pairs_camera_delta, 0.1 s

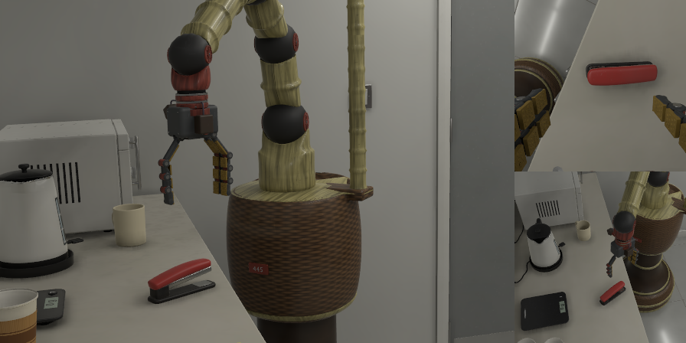R -122 48 1429, 3 99 16, -76 13 -64, 116. Camera 477, -4 -98 -17

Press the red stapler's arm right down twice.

position x=+0 y=-2 z=+2 grip=+16
